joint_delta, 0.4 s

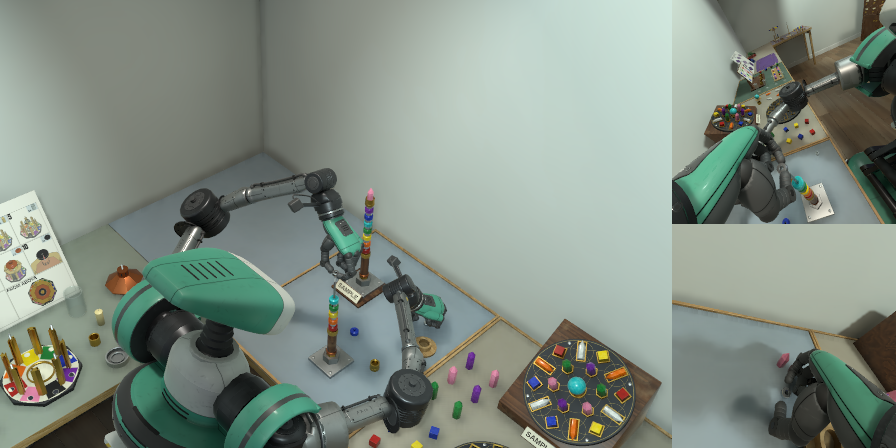R joints 99 20 -84 71 45 -76 89, 727 -67 771, 9 17 -98, 87 -50 -1, 16, tips 17 25 106, 17 68 108, 6 43 74, -9 40 66, -22 39 60. L joints 122 33 -69 90 128 -86 -11, 451 3 1057, -25 -3 -97, -10 100 -1, 4, tips 17 -33 106, 18 -60 108, 6 -44 67, -10 -41 59, -22 -40 55. Torso joints 111. Base. Camera -437 -871 2257, 55 54 -64, 72 -69 4

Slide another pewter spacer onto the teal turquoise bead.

R501500500501500499500500t500500500i500500500m500501500r500500500l500500500 L498508495517501510503497t500498499i501502498m500500500r500500500l500500500 B500500500
